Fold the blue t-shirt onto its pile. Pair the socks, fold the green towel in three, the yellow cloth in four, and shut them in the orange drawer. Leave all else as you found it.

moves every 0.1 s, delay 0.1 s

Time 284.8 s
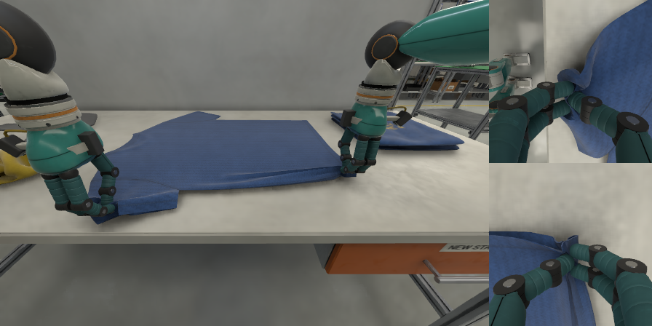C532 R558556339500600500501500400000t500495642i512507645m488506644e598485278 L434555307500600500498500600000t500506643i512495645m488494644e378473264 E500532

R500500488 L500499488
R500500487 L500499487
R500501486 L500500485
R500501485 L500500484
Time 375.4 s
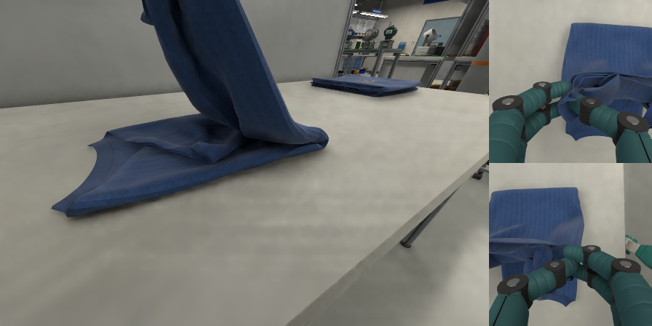C532 R492474299527595516551500414000t500500640i512501643m488506645e550416297 L465474345527595516551500414000t500504641i512492644m488491644e396423285 E500532

B495509500
B497506500
hold
hold
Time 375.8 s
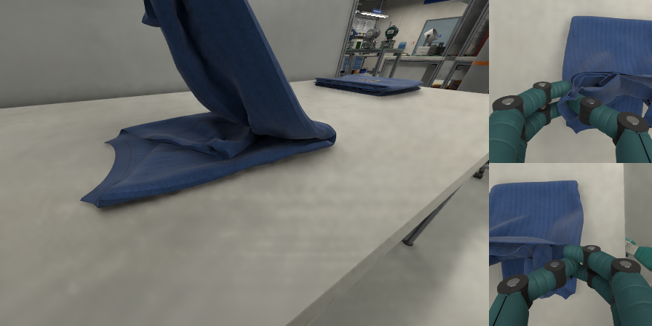C532 R492474299527595516551500414000t500500640i512501643m488506645e550416297 L465475345527595516551500414000t500504641i512492644m488491644e396423285 E500532

hold
hold
hold
hold
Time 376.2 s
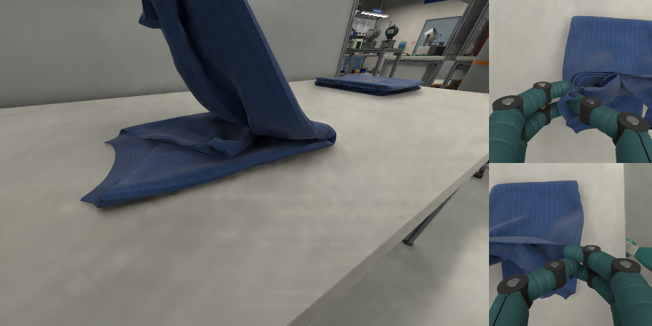C532 R492474299526595516551500414000t500500640i512501643m488506645e550416297 L465475345527595516551500414000t500504641i512492644m488491644e395423285 E500532

hold
hold
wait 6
R495506497502500497500 L496506497502500497500
R491513494503500494500 L491513494503500494500
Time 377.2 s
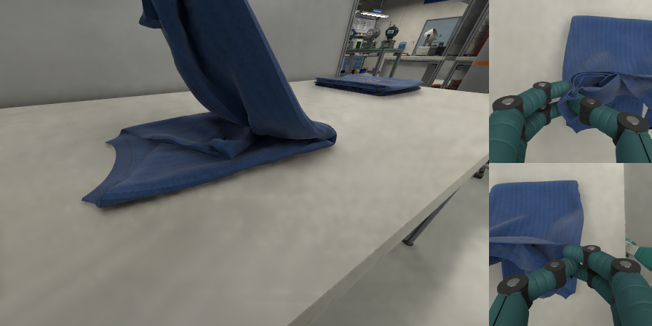C532 R492474299526595516551500414000t500500640i512501643m488506645e550416297 L465475345527595516551500414000t500504641i512492644m488491644e396423285 E500532

R488516493504500493500 L488515492504500493500
R489515494504500494500 L490514493504500493500
R490515494504500494500 L491514493504500494500
R491515494504500494500 L491515493503500494500
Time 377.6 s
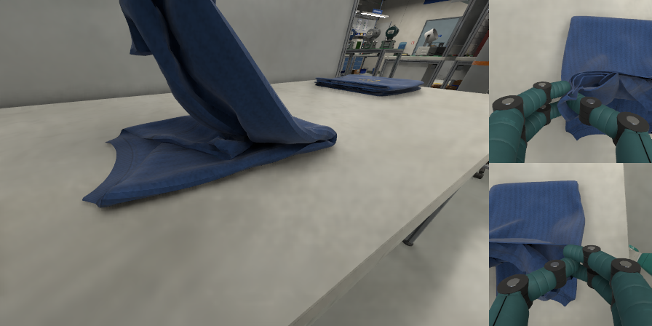C532 R488480296535591521551500414000t500501640i512501643m488506645e540417296 L461481342535591521551500414000t500504641i512492644m488491644e386428280 E500532

R490515494504500493500 L490515494503500493500
R490515494504500493500e474504493 L490515494504500493500
R491516494504500494500e475505493 L491515494504500493500
R492516494504500494500t500517489e477506493 L492515494504500493500
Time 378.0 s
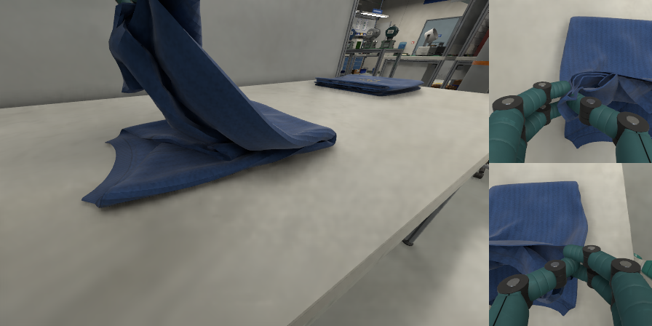C532 R484487294544586526550500414000t500501639i512501643m488506645e529420294 L457487339544586526551500414000t500504641i512492644m488491644e378432273 E500532

R491516495503500493500e475503489 L492516494504500493500
R491515495503500493500m500480489e473500485 L492516494503500494500
R491514496504500494500e475502486 L492515494503500494500
R493516496504500494500 L492516495504500493500
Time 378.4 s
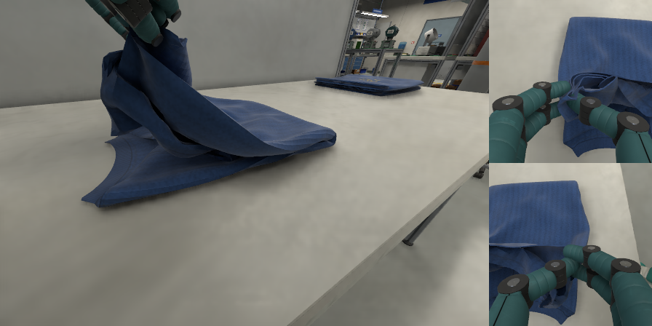C532 R480494292553579531550500414000t500501640i512501643m488505645e517421289 L454494337552579531551500414000t500504641i512492644m488491644e372437267 E500532

R493516496504499494500t500518488i500484491 L492516495504500493500
R492516495504499494500 L492516495504500493500
R492515495504500494500 L493515495504500493500
R493515495504500494500m500480489 L493516495503500494500
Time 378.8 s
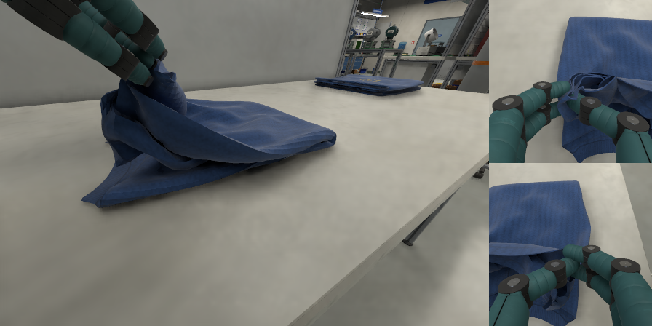C532 R477501290560572535551500414000t500501640i512501643m488505645e507427285 L451501335560572536551500414000t500504641i512492644m488491644e368441261 E500532

R493516496504500493500 L494516495503501494500
R493516497504500493500 L494516495504500493500
R494516496504500494500e481515486 L493516495504500493500
R494516496504500494500 L493516496504500493500
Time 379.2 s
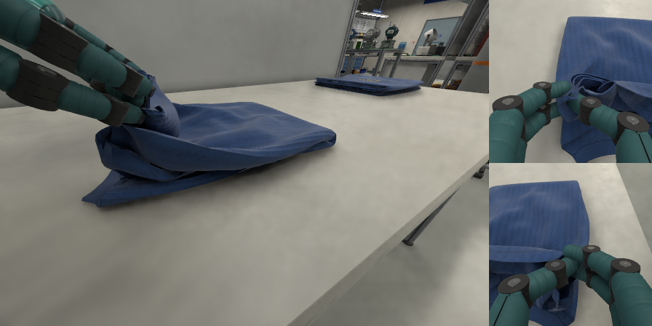C532 R474508288568562540550500414000t500501640i512501643m488505645e496436278 L448509332568562540551500414000t500504641i512492644m488491644e364445256 E500532

R494516496504500494500i500483491 L494517496504500494500
R494515496504499494500 L494516496503500494500
R496509498 L497509498502500496500
L499503499
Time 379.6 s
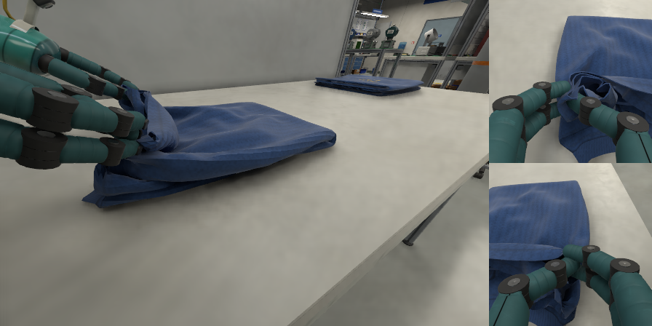C532 R472514286573554543551500414000t500501640i512501643m488505645e491443274 L446514331573554542551500414000t500504641i512492644m488491644e363450254 E500532

R501500500500500500500m500480488
Rt500518488
hold
L500500500
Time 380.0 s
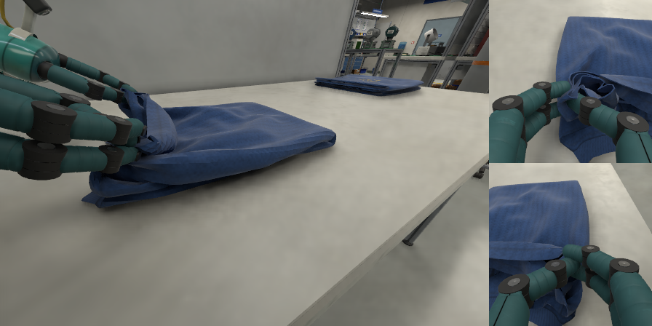C532 R472515286573553543551500414000t500501640i512500643m488504645e490444273 L445515331573553543551500414000t500504641i512492644m488491644e363451253 E500532

Rm500480488
hold
Rm500479488
hold
hold
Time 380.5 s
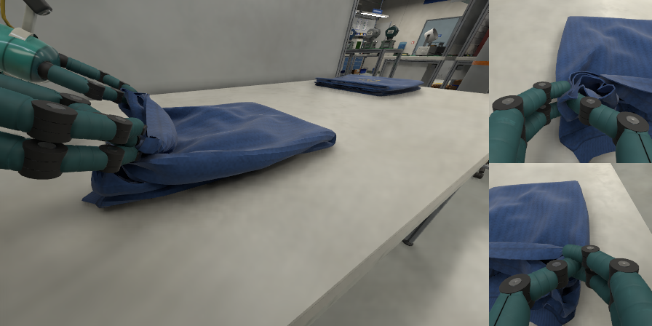C532 R472515286573553543551500414000t500502639i512500643m488504645e490444273 L445515331573553543550500414000t500504641i512492644m488491644e363451253 E500532

Ri500483490
Rt500517489
hold
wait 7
R495503499 L496504497501500499500
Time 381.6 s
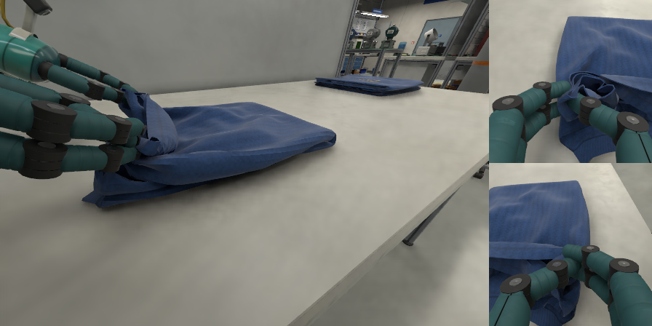C532 R472515286573553543551500414000t500503639i512500643m488503645e490444273 L445515331573553543551500414000t500504641i512492644m488491644e363451253 E500532

R490506498499500501500 L492507493
R489506497498500502500 L491506493501500498500
R491504497 L493504494501500498500t500482489i500518491m500518491
R494503498499500502500t500510494i500489494m500486492 L494503496t500486493i500515494m500515494
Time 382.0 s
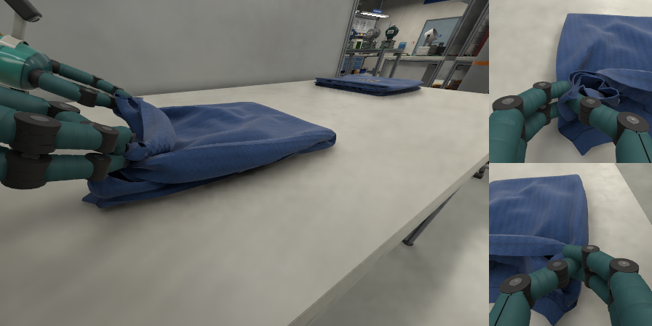C532 R468517285572555542551500414000t500503639i512500643m488503645e489446272 L443517329574551543550500414000t500504641i512492644m488491644e361453250 E500532

R496501498499500503500t500496502i500501500m500498498 L495500498t500488493i500513494m500513494
R497500498499500503500t500484505i500512503m500509501 L496500499t500492496i500509496m500509496
R497499498499500502500t500484506i500510503m500508502 L496500499t500504502i500499500m500499500
R498500497498500502500t500478506i500513502m500513501 L496499499499499501500t500512504i500492501m500493501
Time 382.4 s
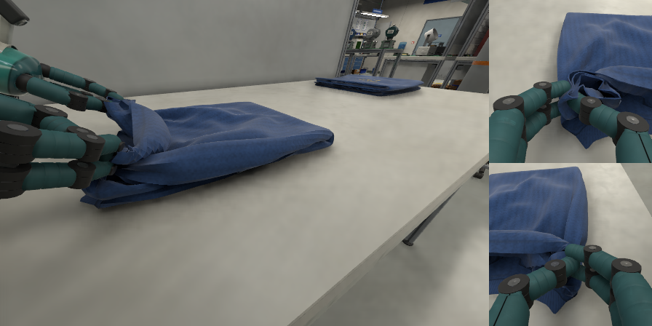C532 R466518285570558541551500414000t500500640i512503644m488506645e488447271 L441518327575551543550500414000t500505641i512492645m488491645e360455247 E500532

R498499498498500502500t500490503i500507501m500506501 L497499499t500513504i500492501m500492501
R498499498499500502500t500493500i500508500m500507500 L497499500t500514502i500490501m500490501
R498500498499500502500t500498500 L497500500t500506501i500495501m500495501
R499499498499500503500t500496500i500507500m500506500 L497499500t500505500i500494500m500494500e499503497
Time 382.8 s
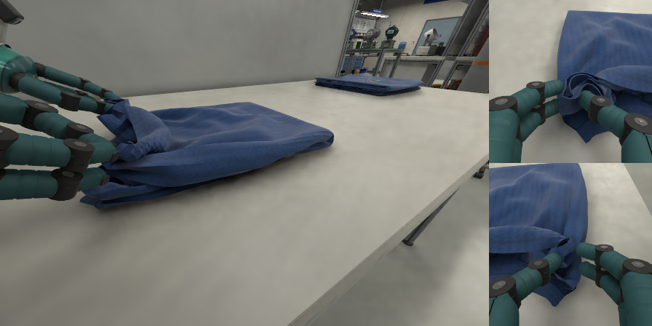C532 R465517283568561540551500414019t500480646i512517646m488517647e489446272 L439517327574552544551500414021t500520645i512482646m488482646e360454246 E500532

R499499498498500503500t500497500m500504500 L498499500500500501500t500504500i500495500m500495500
R499499498498500502500t500495500i500506500m500506500 Lt500505500i500494500m500494500
R500499499499501502500i500503500m500503500 L499499500
R500499499499500502500t500494500i500506500m500506500 L498499500499500500500t500505500i500495500m500495500
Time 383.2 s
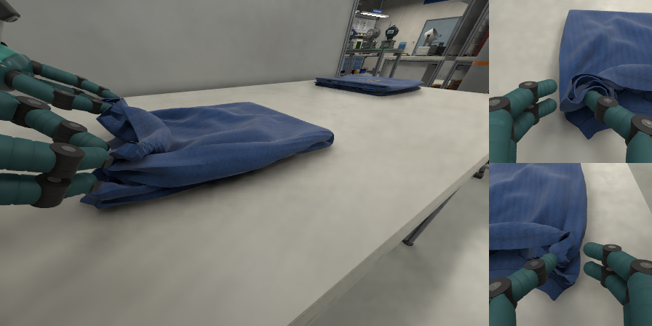C532 R464517282566565538551500414030t500476646i512523646m488523647e490444273 L438517327573552544551501414032t500525645i512476647m488476646e360454245 E500532

R500498500498500503500t500497500i500503500m500503500 L499497500498500502500i500496500e500500499
R502491501497500505500t500496500i500504500m500504500e510486509 L501491500496501506500t500504500i500496500m500496500e502492502
R504484502495500508500t500497500i500503500m500503500e518477514 L503484500494501510500t500503500i500496500m500497500
R506478503494500510500t500497500i500503500m500503500e523473517 L502476502494501512500
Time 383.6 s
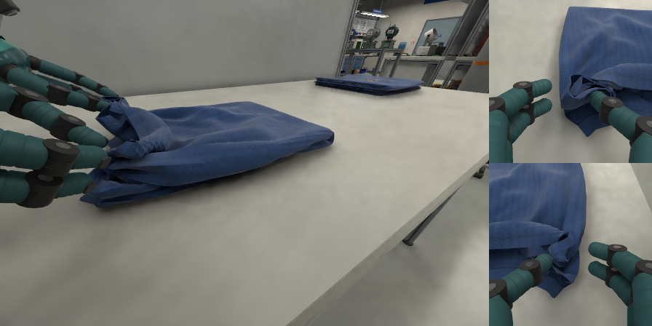C532 R465515282563569537550500414038t500472646i512527647m488527647e492441276 L438516327571557541550499414040t500529645i512472647m488472646e360452245 E500532

R507476504494500510500e526475518 L502476501492500513500
R509477505494500510500e530477519 L503476502492499514500t500501500m500499500
R512479506493500510500i500501500m500501500e534480520 L506479504492500514500
R515480509493501511500e538482521 L510480507492500514500
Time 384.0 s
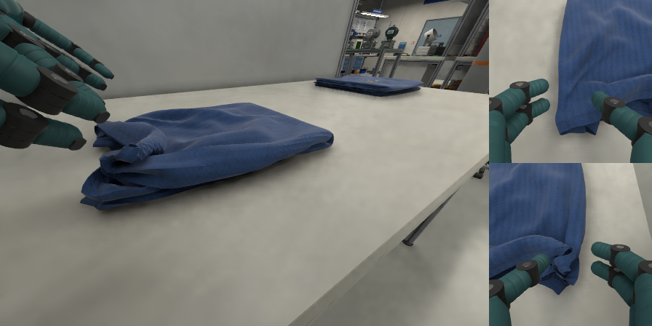C532 R467506284551581530551500414044t500469646i512530647m488530647e504430284 L439506327558574534550500414044t500531645i512469647m488470646e362448249 E500532

R518480511493501511500 L515480511492500514500
R522481512493500511500 L520480513492500514500
R526482513493500510500 L523482515492499514500
R529482514494500510500 L527482517492500514500
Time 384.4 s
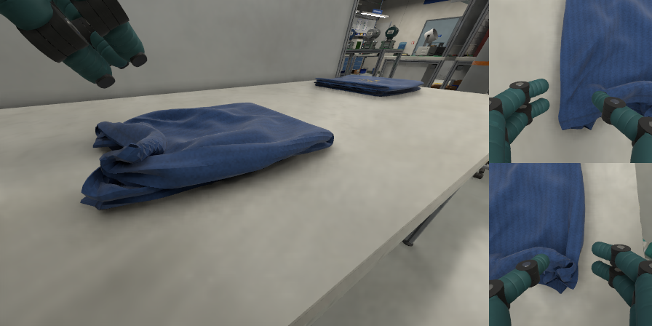C532 R475497288536591521550500414044t500469646i512530647m488530647e523423293 L444497331541588524550500414045t500532645i512469647m488470646e368452265 E500532

R531482515494500511500e559494513 L530483518492500514500
R534482518493500511500e562496509 L533483520492500514500
R534484517493500509500e558500505 L533485519492500513500
R521491510496500506500 L521491512495500509500
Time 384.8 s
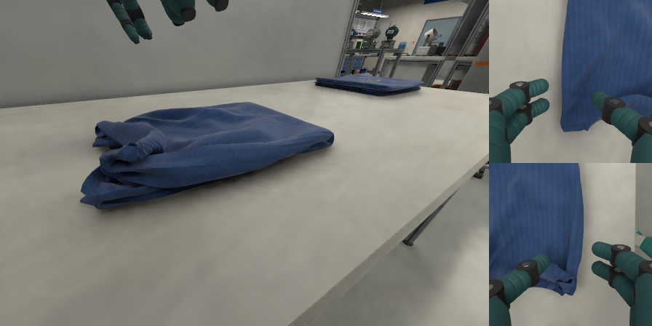C532 R488489295520597512551500414044t500469646i512530647m488530647e548420299 L456489339522597513551500414045t500532645i512469647m488470646e386451288 E500532

hold
R498499500 L498499499
hold
B500499500
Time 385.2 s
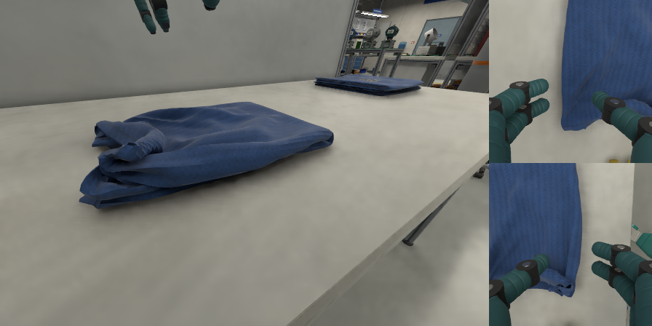C532 R493487297515598509551500414044t500469646i512530647m488530647e558421300 L461487342514599508551500414045t500532645i512469647m488470646e395449295 E500532

B502496500
B506489500
B510482500
B513475499
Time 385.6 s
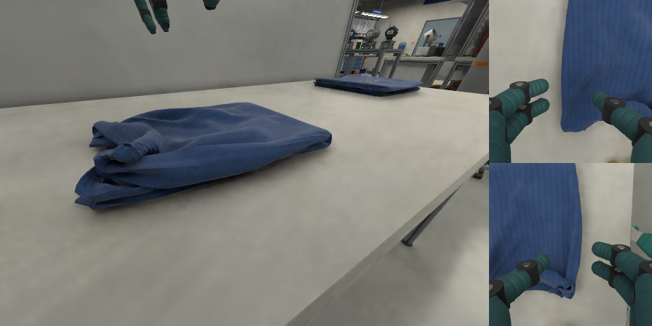C532 R493487297516598509551500414044t500469646i512530647m488530647e559421301 L461487342515598509551500414045t500532645i512469647m488470646e397449296 E500532

B516471499
B517468500
B516469500
B515471500
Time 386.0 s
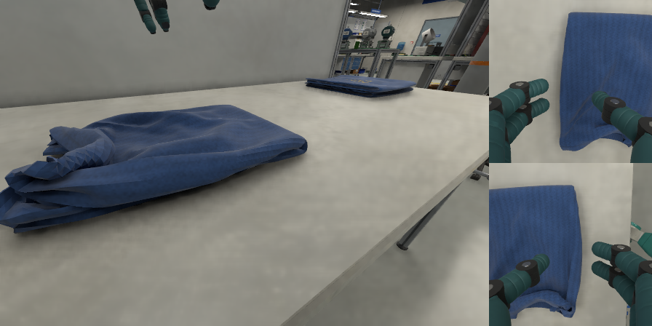C532 R493487297515598509551500414044t500469646i512530647m488530647e557421300 L461487342515599509551500414045t500532645i512469647m488470646e395449295 E500532

B514475500
B511480500
B507487499
B503494499
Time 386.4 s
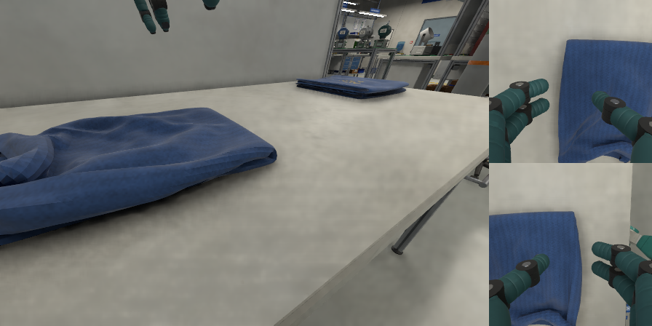C532 R493487297515598509551500414044t500469646i512530647m488530647e557421299 L461487342514599508551500414045t500532645i512469647m488470646e395449294 E500532

hold
hold
hold
hold
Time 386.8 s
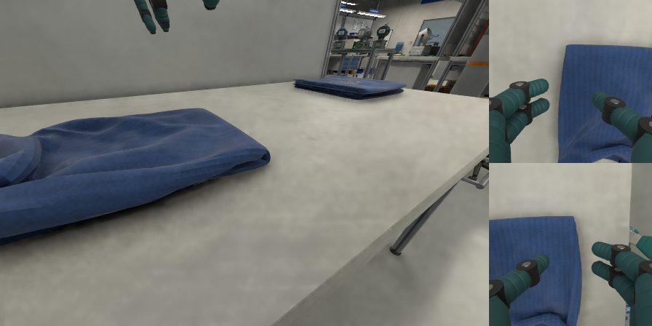C532 R493487297515598509551500414044t500469646i512530647m488530647e558421300 L461487342515599509551500414045t500532645i512469647m488470646e395449295 E500532

hold
hold
hold
R502504502500507501500t500499500i500501500m500501500 L503504501499493500500t500501500m500499500
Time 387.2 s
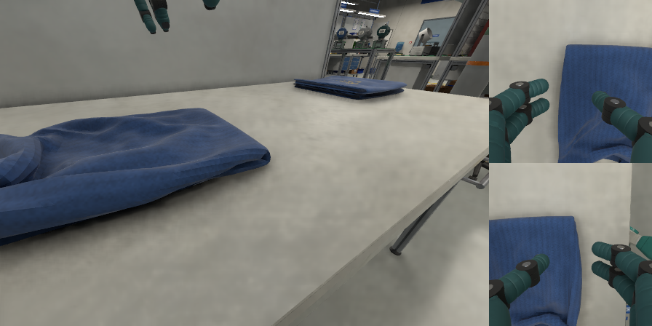C532 R493487297515598509551500414044t500469646i512530647m488530647e558421300 L461487342515599509551500414045t500532645i512469647m488470646e395449295 E500532

R503507504501515502500t500498500 L506507502498485501500i500499500m500498500
R504508505501518503500i500501500m500501500 L508508502498482501500t500501500
R504508505500518503500i500502500m500502500 L508508502498482501500t500502500i500498500
R504509504500517502500 L507509502498483500500i500499500
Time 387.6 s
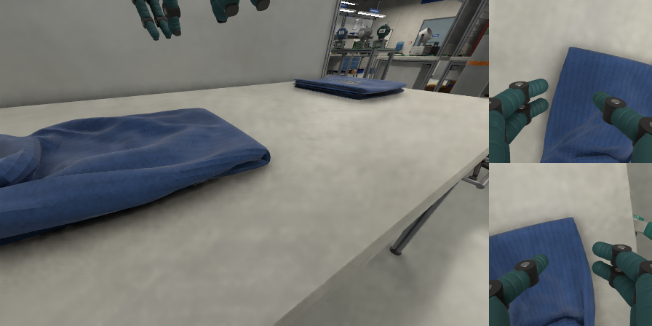C532 R495489299514599507531502405047t500467646i512531647m488531647e559422300 L464490343512599509568498427047t500532645i512469647m488468646e397449296 E500532

R504509504501517502500t500499500e504499499 L507508502498483500500i500499500m500499500
R504508505501517503500i500501500 L507508502498482501500i500499500
R504507505501517503500t500498500i500502500m500502500 L507508502498482501500t500501500i500498500m500498500
R504508505501518502500 L508509502498483501500
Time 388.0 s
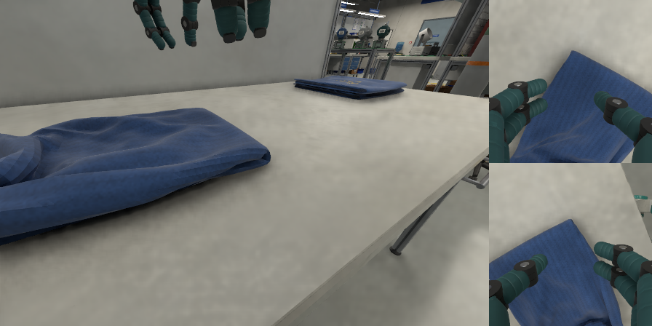C532 R496493301512599504505503400049t500466646i512533647m488533647e562422300 L467493344509599509585497448049t500534645i512467647m488467646e401450298 E500532

R504508504500518502500t500498500 L508509502498483501500t500502500m500498500
R504509504500517503500 L507508502498482501500i500499500
R504509504501517503500i500501500m500501500e507502500 L507508502498482500500t500502500i500498500
R504508505501517502500t500499500e505499499 L507508502498483500500m500499500
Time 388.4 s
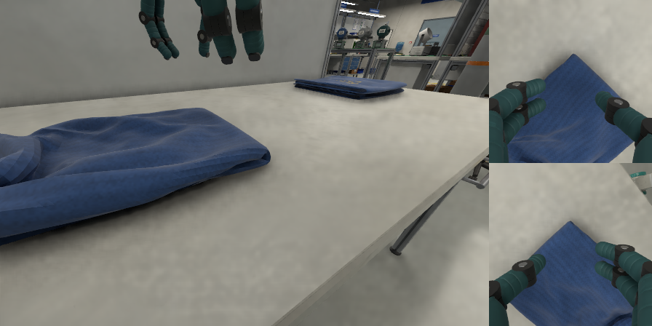C532 R498497303509600501475503403052t500465646i512534647m488534647e565424301 L470497345505600507597497476053t500536645i512466647m488466646e406452301 E500532

R504508505501517502500t500498500i500502500m500502500 L507508502498483501500m500498500
R504508504501518503500 L507508502498483501500t500501500
R504508504500517503500i500502500m500502500 L508508502498483500500t500502500i500499500
R504508504500517502500 L508508503498482500500
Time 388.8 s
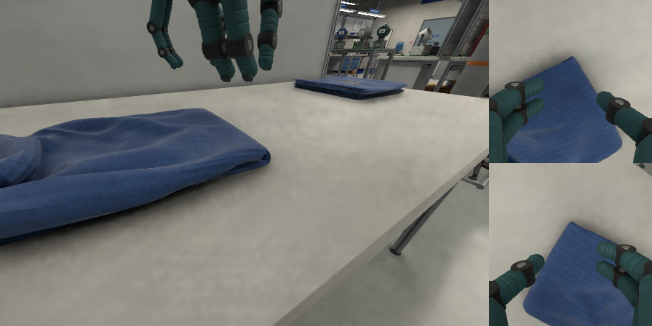C532 R499501305506600500453503412055t500463646i512536646m488536647e567425301 L473501346503600505600497499055t500537645i512465646m488464646e409453302 E500532

R504508504501517502500t500499500i500502500 L507509503498483501500i500498500m500498500
R504508504501517503500i500501500m500501500e506501499 L507508502498483501500
R504508505501517503500t500498500i500502500m500502500e506499498 L507508502498483501500t500501500i500498500
R504508505501518502500i500501500 L507508502498482501500
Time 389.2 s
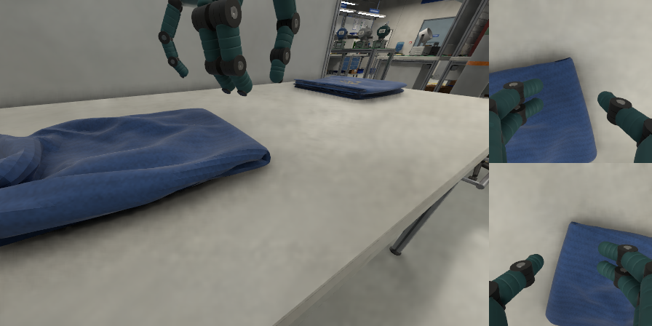C532 R501504306502600500431501427057t500462646i512537646m488537647e570426301 L476504347501600502597499525058t500538645i512463646m488463646e414454304 E500532

R503508504500516502500 L507508502498484500500t500501500
R502505502500510502500 L504504501499490500500
hold
L500500500
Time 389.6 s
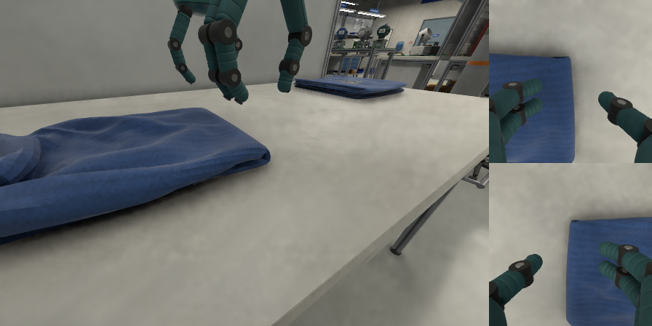C532 R502507308500600500418500442059t500461646i512538646m488538647e573427300 L478507348500600500590500544059t500539645i512462646m488463646e418456306 E500532

hold
R500501500t500501500m500499500 L500501500t500499500i500501500
R499508500499501501500t500504500i500497500m500497500 L499508499499499501500t500496500i500503500m500503500e501500500
R497515499499502502500t500503500 L498515499498498502500t500497500m500502500
R496519498499502503500t500506499i500495500m500496500 L497519499498497503500t500495500i500504500m500504500
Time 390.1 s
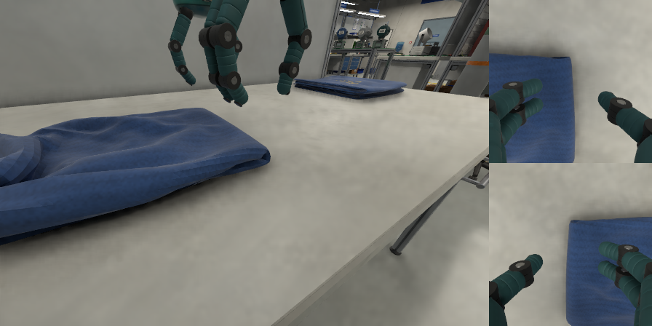C532 R502508308499600499418499443058t500462646i512537646m488537647e573428301 L478508347499600500590501544057t500538645i512463646m488463646e418456306 E500532

R496520498498502503500t500502500i500498500 L496520498499497503500t500498500i500502500
R496519499498503503500t500504500i500497500m500497500 L497519498499497503500t500496500i500503500m500503500
R496518499498503503500t500500501i500499500m500499500 L497518498498498503500t500499500
R496518498498503503500t500504500i500497500m500497500e498508503 L497518498498498503500t500496500i500503500m500503500
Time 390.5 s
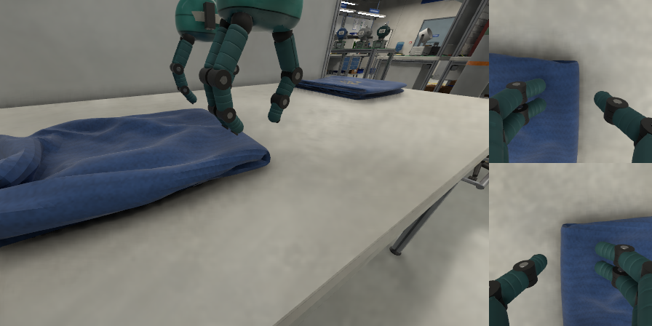C532 R500517307495600497416494446049t500467645i512534647m488533647e572433303 L477517347495600497588506548050t500534645i512466647m488467646e419460306 E500532

R497517498499502502500t500499500i500499500m500499500e498508503 L497517498499497503500t500501500i500501500m500501500
R498511499500501501500e501506502 L498511499t500501500
hold
hold
